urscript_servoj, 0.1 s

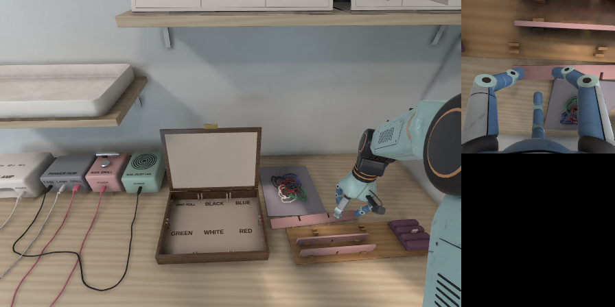R joints 26 23 98 6 49 -89, 436 -218 832, -1 0 -100, 52 86 0, 52, tips 0 -34 146, 30 17 147, -30 17 147. Torso joints 146. Base. Head -8 40. Camera 68 198 1407, 76 -11 -64, -14 -99 0
servoj([0.4525, 0.4038, 1.7096, 0.1116, 0.8570, -1.5450])
rq_move(161)
set_thumb([0.000, -0.034, 0.146])
set_index([0.030, 0.017, 0.147])
set_middle([-0.030, 0.017, 0.147])
set_torso([0.146])
set_base([0.000, 0.000, 0.0000])
set_head([-0.1380, 0.6894])

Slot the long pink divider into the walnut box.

servoj([0.4517, 0.4163, 1.7181, 0.1099, 0.8324, -1.5439])
rq_move(162)
set_thumb([0.000, -0.034, 0.147])
set_index([0.029, 0.017, 0.146])
set_head([-0.1381, 0.6872])
